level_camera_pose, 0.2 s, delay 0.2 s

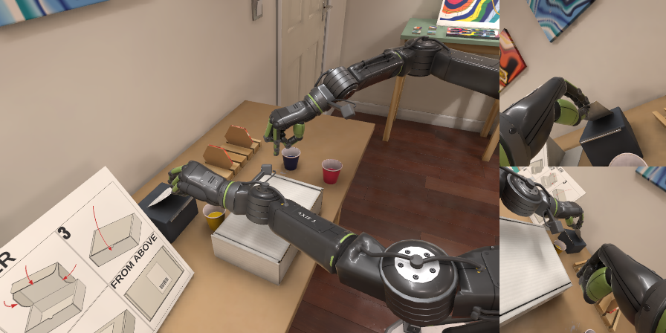R 45 461 683, -31 95 -6, -92 -32 -21, 0, tips 21 44 80, 17 47 124, 6 44 74, -10 40 67, -22 39 60. L -188 471 573, -71 59 38, 57 80 -18, 0, tips 15 -42 123, 24 -51 125, 7 -53 125, -10 -42 57, -22 -41 52. Base. Camera 614, -3 60 80, 100 5 0
R511615421469595494408468479000t500500500i500500500m500500500r500500500l500500500 L453618393429559538557580482000t500500500i500500500m500500500r500500500l500500500 B500500500

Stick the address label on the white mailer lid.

Rt500501500i500501500l500500501 L458606393423550541548586485000t502485494i497509496m499509496l501500500
